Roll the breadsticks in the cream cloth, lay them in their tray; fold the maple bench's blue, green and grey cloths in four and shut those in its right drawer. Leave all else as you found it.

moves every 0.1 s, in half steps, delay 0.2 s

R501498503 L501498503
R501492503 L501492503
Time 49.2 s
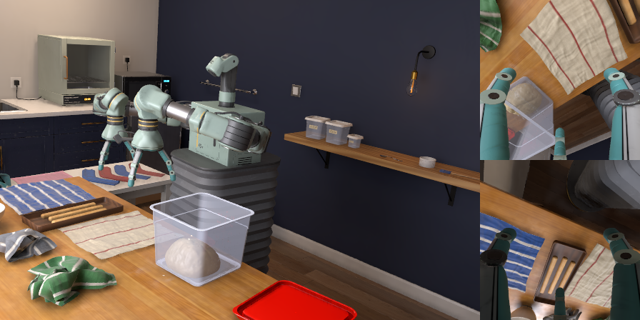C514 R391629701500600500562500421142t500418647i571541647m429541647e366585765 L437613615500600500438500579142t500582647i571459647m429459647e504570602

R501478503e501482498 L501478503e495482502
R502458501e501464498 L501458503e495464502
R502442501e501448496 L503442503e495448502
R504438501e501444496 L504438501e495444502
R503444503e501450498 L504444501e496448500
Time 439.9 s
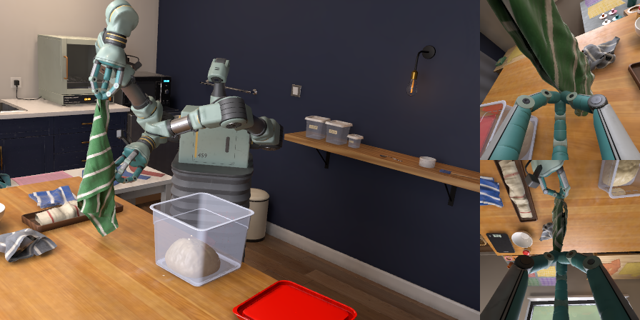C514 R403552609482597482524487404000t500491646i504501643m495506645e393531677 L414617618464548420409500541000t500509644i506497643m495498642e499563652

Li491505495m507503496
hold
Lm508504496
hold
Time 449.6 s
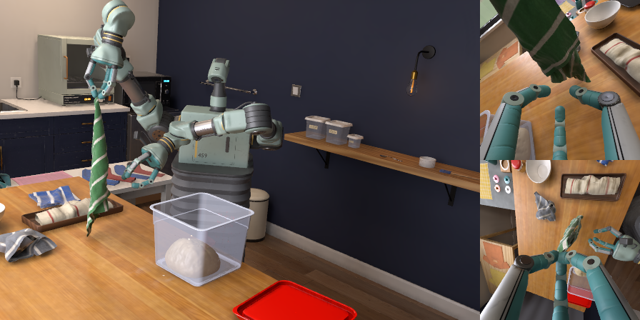C514 R399553616482597482588524541000t500491646i504501643m494506645e389526687 L421620629440556443431500572035t500526647i522487647m478487647e521566643

R501496509506462507500 L504502501500510500500
R499498508506462507500 L503502503502510501500
R499498508508462507500 L503502503502508501500
R499498508508462507500 L501502503502508501500
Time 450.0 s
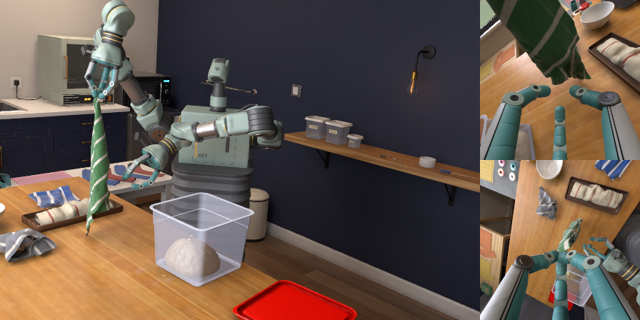C514 R398552617482597482576526560000t500491646i504501643m494506645e388526688 L421621628438557446435500576035t500526647i522487647m478487647e523567642

R499496508508462507500 L502500501500508500500
R501496509506462507500 L502500501500510500500
R501496509506464507500 L502500501500510500500
R501498509508464507500 L501502503500510500500
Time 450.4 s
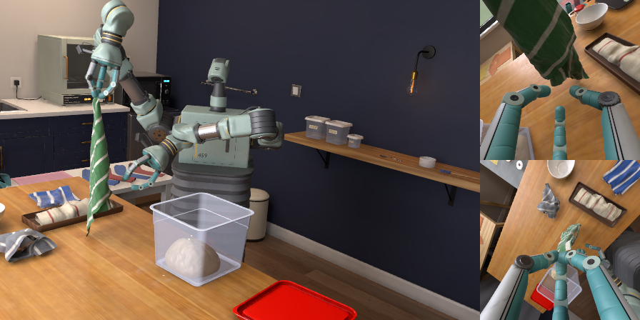C514 R398552618482597482560526576000t500491646i504501643m494506645e388526689 L421622629435557449438499579035t500526647i522487647m478487647e525569641

R499498508508464507500e496506494 L501502503500508500500
R499496508508462507500e493510491 L503502503500508500500
R499496508507462505500 L503502503500508500500i501500500m499500500
R499496508506462507500 L501502503502510501500
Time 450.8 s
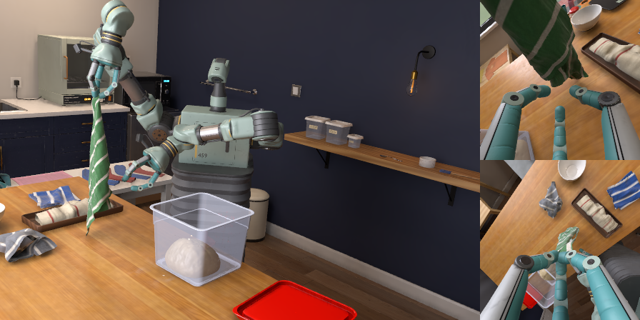C514 R397552619481597482542524587000t500491646i504501643m494506645e387526690 L421622629433557453442499582035t500526647i522487647m478487647e527570641

R501498509508462507500 L501500503502510501500
R501496509508462507500 L502500501502510501500
R501496509508462507500 L503500503500510500500
R501496509506464507500 L501500503500508500500
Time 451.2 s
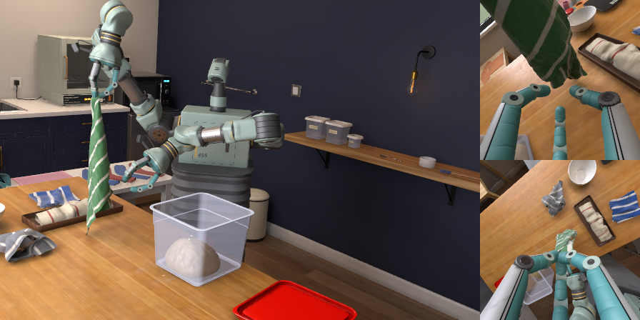C514 R397553620482597482522522595000t500491646i504501643m494506645e386526690 L421623629430557457447498585036t500526647i523487647m477487647e529571640

R499498508506464507500 L501500503500508500500
R499498508506464507500 L501502503500508500500
R499498508508462507500e492508493 L501502503500508500500t500501500m500499500
R499498508508462507500e493508491 L502500501499510502500
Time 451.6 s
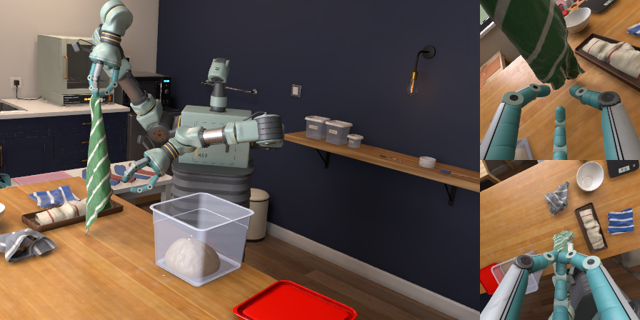C514 R396552621482597482501519598000t500491646i504501643m494506645e386526691 L421624629428557460451498587036t500526647i523487647m477487647e530572639

R502498507508462507500 L502500501499510502500
R502498507508462507500 L502500501499508502500
R502496507506462507500 L501500503500508500500
R501496509506462507500 L501500503500508500500
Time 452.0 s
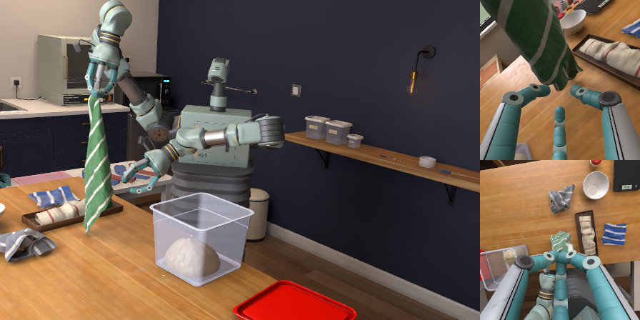C514 R396553621481597482480514597000t500491646i504501643m494506645e385527691 L420624629426557464455498589037t500527647i523487647m477486647e531574639

R499496508506464507500 L501500503500508500500
R499496508508464507500 L501502503500508500500
R500496506508462507500e500504494 L501500503499508502500
R502496507508462507500 L501500503499508502500
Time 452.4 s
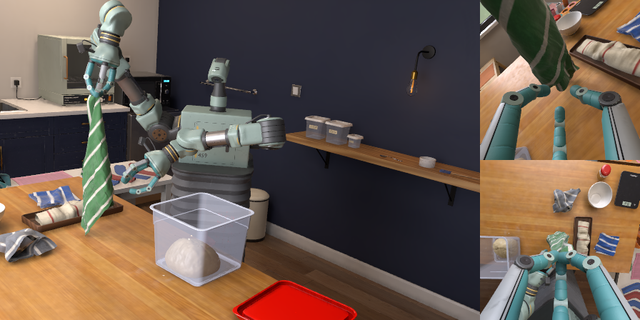C514 R395553622482597482460509591000t500491646i504501643m494506645e384526693 L420625629425557467459498591037t500527647i523487647m477486647e532574639

R502498507508462507500 L501500503499510502500
R501498509508460507500 L501500503500510500500
R501496509508458507500 L501500503500508500500
R501496509508458507500 L501500503500508500500
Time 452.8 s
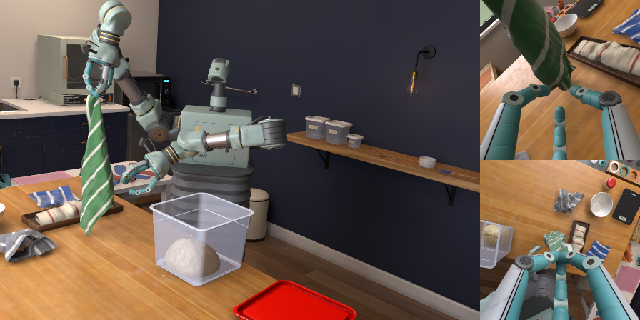C514 R395553623481597482441503581000t500491646i504501643m494506645e384526693 L420625629423556471464498593037t500527647i523487647m477486647e533575638

R501496509508458507500 L501498503499508502500
R500498506508456507500e498504495 L499500502499510502500
R500498506508454507500e495508491 L499500502499510502500
R500498506510454508500e492512488 L499500502499510502500
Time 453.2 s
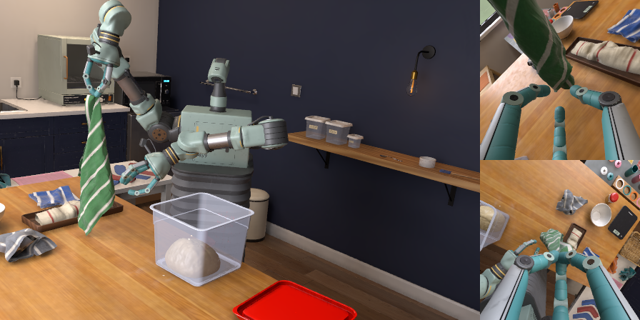C514 R394552624482597482423497564000t500491646i504501643m494506645e384526694 L420625629421556475468498595037t500527647i523487647m477486647e534575638

R502498507510454508500 L499500502499510502500
R502496507510454508500i493497496 L499500502500510500500
R501496509509454510500 L501500503500510500500
R501496509509454510500 L501498503497510501500
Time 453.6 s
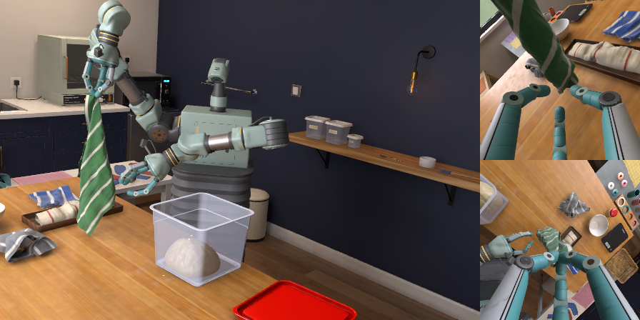C514 R394553624482597482410491542000t500491646i504501643m494506645e382527694 L419626629420556479474498596037t500527647i523487647m477486647e535575638

R501496509507452509500 L501498503497508501500
R502496507508452507500 L499500502499508502500
R500496506508454507500e498504495 L499500502499508502500
R500498506510456508500 L499502504500510500500
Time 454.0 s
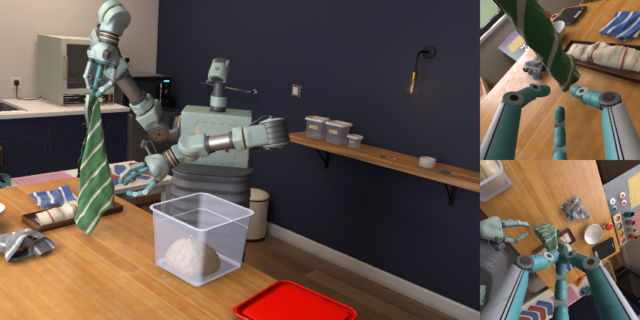C514 R394552625482597482403484516000t500491646i504501643m494506645e382526695 L419626629418555483478499598037t500527647i523487647m477486647e535574639

R502498507508458507500 L499500504500508500500
R502498505506470507500e497506492 L501498503500506500500
R502496505
L503498503
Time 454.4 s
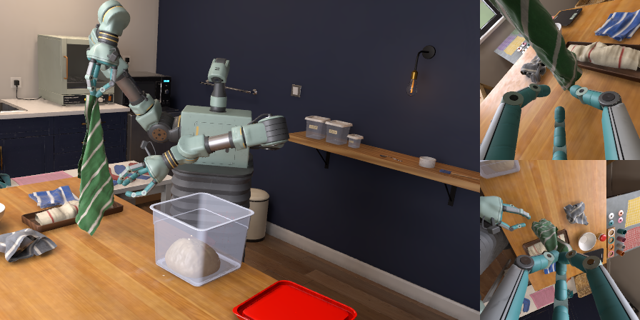C514 R393553626482597482402480493000t500491646i504501643m494506645e382527695 L418627629418555486483499599037t500527647i523487647m477486647e534573639

hold
hold
hold
hold
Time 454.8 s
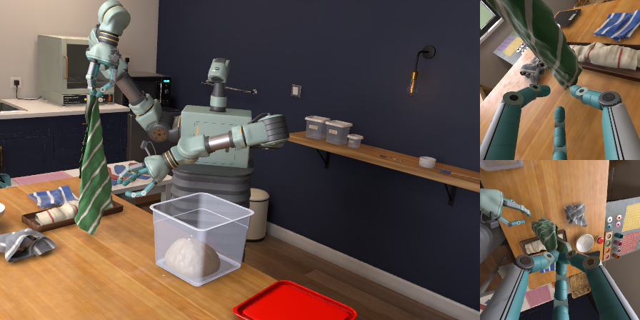C514 R393552626481597482403479490000t500491646i504501643m494506645e381527695 L418627629418555487484499599037t500527647i523487647m477486647e534572639

hold
L502498505
hold
hold
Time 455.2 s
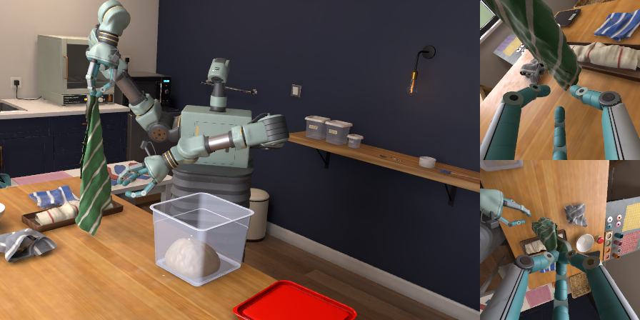C514 R393553626481597482403479490000t500491646i504501643m494506645e381527695 L418627629418555487483499599037t500527647i523487647m477486647e534572639

hold
R502496505504486501500 L502498505499504502500
R502496505505474504500 L500498504499506502500
R502496507506464507500 L501500503497506501500
R502496507506462507500 L499500502497508501500
R502498507506462507500
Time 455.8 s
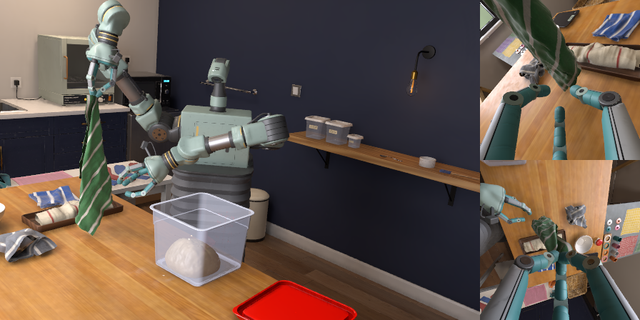C514 R393552626482597482405478480000t500491646i504501643m494506645e381527696 L418627629417554489486499599037t500527647i523487647m477486647e534572639

R502498507506464507500 L499498504499508502500
R502498505506466507500
R502496505506468507500m510492493 L500500504499506502500
R502496505507472505500 L500500504499506502500
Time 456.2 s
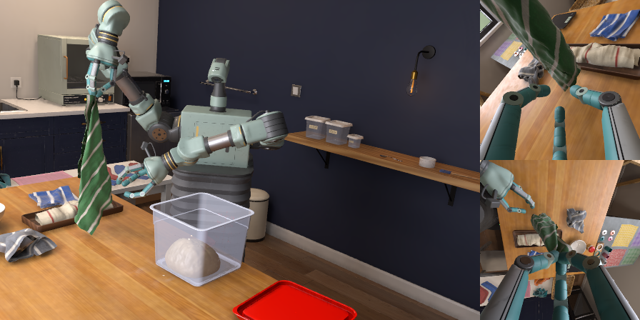C514 R393553626482597482412476460000t500491646i503501643m494506645e381527697 L417627629416554492490499599037t500527647i523487647m477486647e532569640

R502496505507474505500
R502496505505476504500 L501498503499504502500
R502498505505478504500 L502500505499504502500e489488506
R502498505503482503500 L502500507e502516494
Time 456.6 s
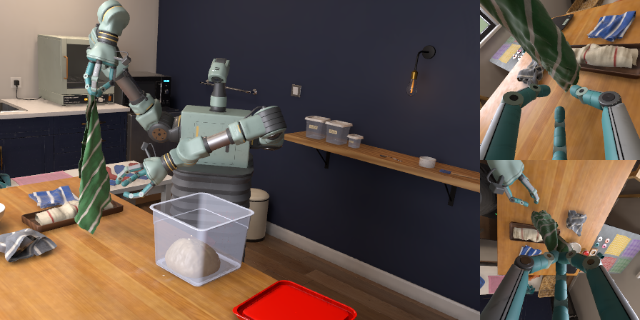C514 R393552627482597482420475446000t500491646i503501643m494506645e381526697 L417627629416553494493500600037t500527647i523487647m477486647e530566641

R502498505503486503500 L502500507500504500500e517540485
R503496503501490503500 L504500506500502500500e517544483
L505498504e511530489
Le505520493
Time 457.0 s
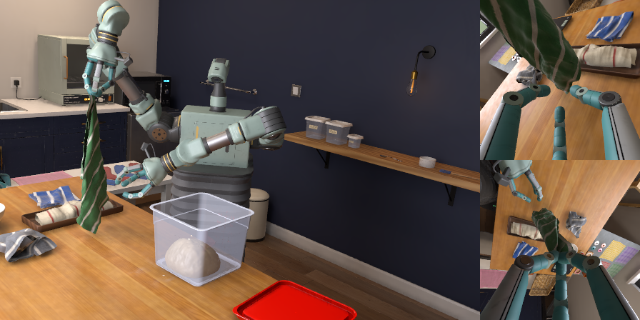C514 R393553627482597482425475439000t500491646i503501643m494506645e381526697 L417627629415553496495500600037t500527647i523487647m477486647e531569640

hold
hold
hold
hold
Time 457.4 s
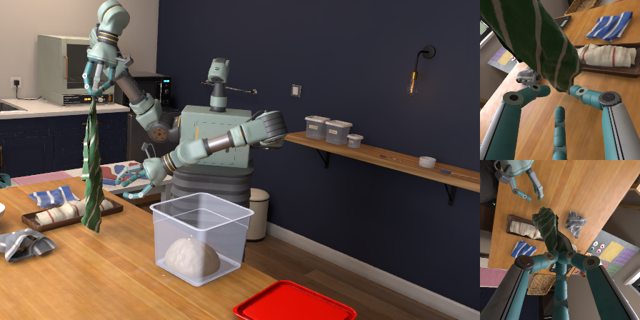C514 R393552627482597482426474438000t500491646i503501643m494506645e381526698 L417627629415553496495500600037t500527647i523487647m477486647e532570640

hold
hold
hold
hold
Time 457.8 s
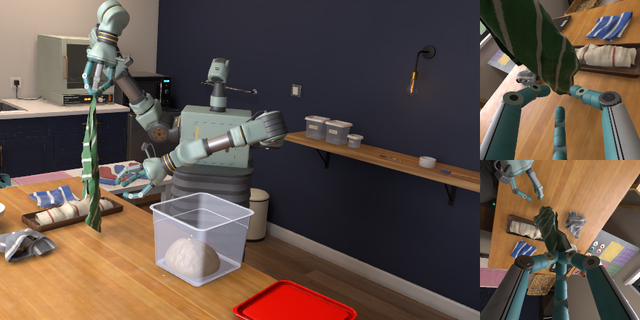C514 R393552627482597482426474438000t500491646i503501643m494506645e381526698 L417627629415553496495500600037t500527647i523487647m477486647e532570640

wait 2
L496500494498504499500t500502500i502498500m498499500e493520495
L486502486499508497500t500504500i503498500m496498500e491542490
L475504477499516497500t500504500i504497500e488584482
L469504470500522496500t500503500m497499500
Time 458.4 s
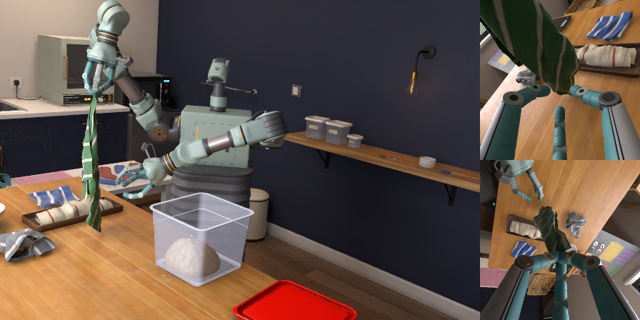C514 R393552627482597482426474438000t500491646i503501643m494506645e381526698 L416628628416553496495500600039t500528647i524486647m476486647e531572640

L463508462500526496500t500503500i504498500m497498500
L461508457499528497500t500503500i503498500m497498500
L461510457498528499500t500504500i504498500m496498500
L463510457500524500500
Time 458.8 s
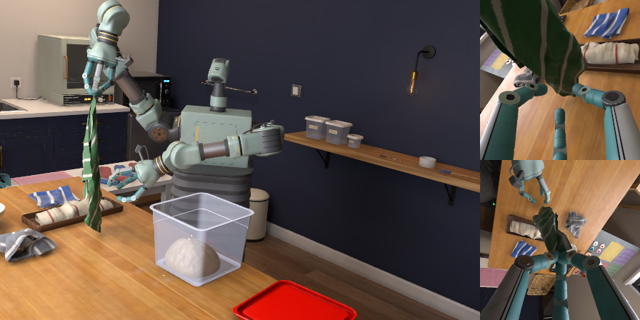C514 R393553627482597482426474438000t500491646i503501643m494506645e381526698 L411629622417556505506500600049t500532647i528484647m472484647e526588637

L466510465500520500500t500504500i503498500m496498500
L471510471500514500500
L476512480
L478514489499504502500
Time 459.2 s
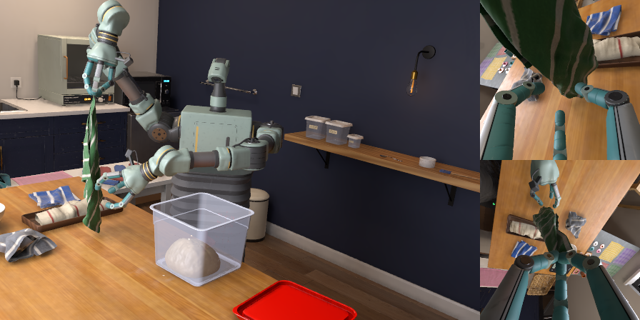C514 R392553627482597482426474438000t500491646i503501643m494506645e381526698 L405631615419556517520499598057t500537647i532482647m468482647e514596639

L477514497
L473518504
L470520510
L469520513
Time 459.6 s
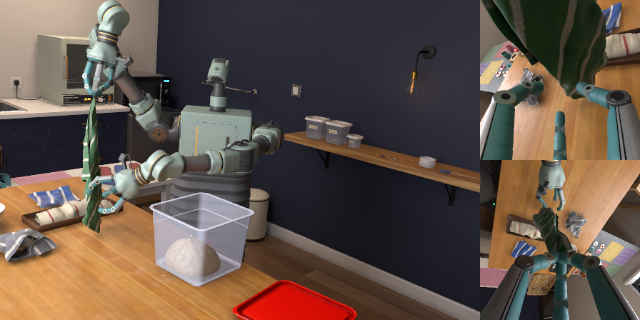C514 R393552627482597482426474438000t500491646i503501643m494506645e381526698 L401634613419556519522499597060t500538647i532481647m467481647e506599642

L470518516
L474518518
L479514515
L484510513
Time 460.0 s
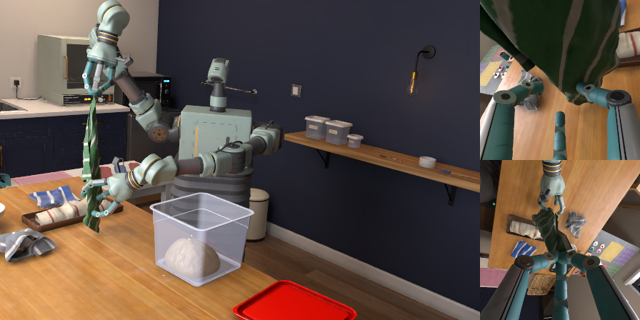C514 R392552627482597482426474438000t500491646i503501643m494506645e381526698 L395637615419556519523500597060t500538647i532481647m467481647e500601645

L492504510
hold
hold
hold
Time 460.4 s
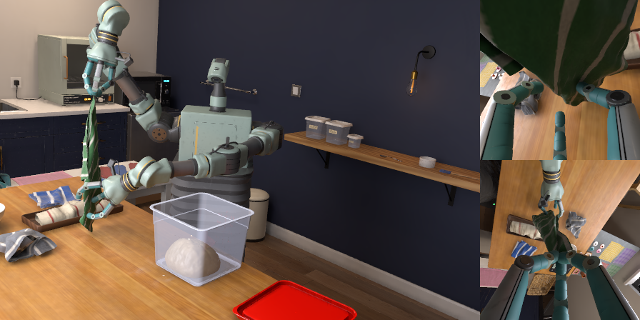C514 R393552627482597482426474438000t500491646i503501643m494506645e382526698 L392640616419556519522500597060t500538647i532481647m467481647e497602646

hold
hold
hold
hold
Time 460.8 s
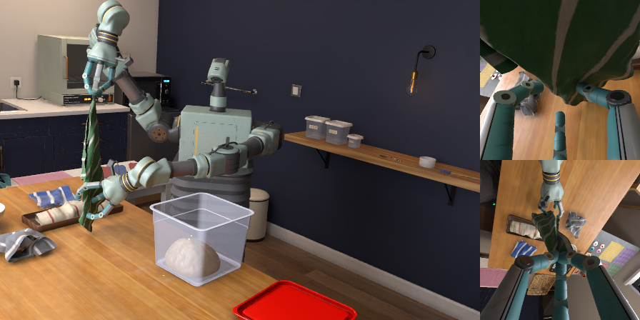C514 R393552627482597482426474438000t500491646i503501643m494506645e382526698 L392640616419556519522500597060t500538647i532481647m467481647e497602646

hold
hold
hold
hold
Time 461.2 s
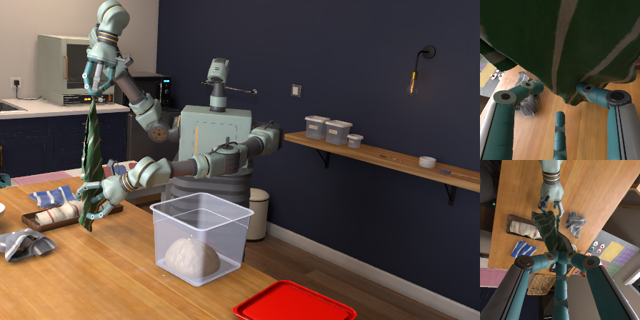C514 R393552627482597482426474438000t500491646i503501643m494506645e382526698 L392640616419556519522500597060t500538647i532481647m467481647e497602646

hold
hold
hold
hold
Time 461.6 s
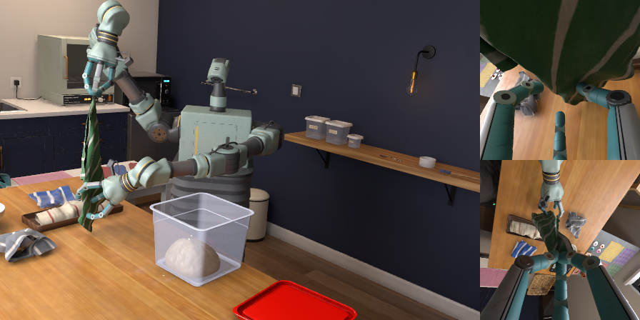C514 R393552627482597482426474438000t500491646i503501643m494506645e382526698 L392640616419556519522500597060t500538647i532481647m467481647e497602646

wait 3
L505496509m501500500
L506496513t500498500i498501500m502501500
L506496517t500499500i499501500m501501500
L506496522500498500500t500499500m501501500
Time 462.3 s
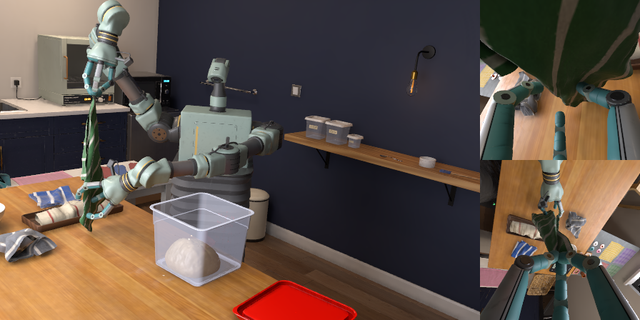C514 R393552627482597482426475438000t500491646i503501643m494506645e382526698 L392640616419556519522500597059t500538647i532481647m467481647e498602646

L506498524
L506498524t500499500i498501500m502501500
L505498521500498500500i499500500m501500500
L504496517m501500500
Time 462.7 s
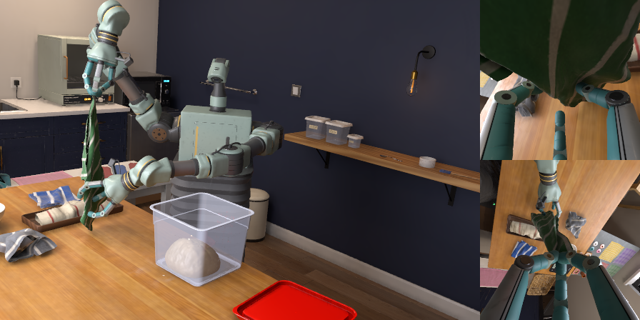C514 R393552627482597482426474438000t500491646i503501643m494506645e382526698 L392640619419556518521500598057t500536647i531482647m469482647e501602644

L504496512
hold
L504498506
hold
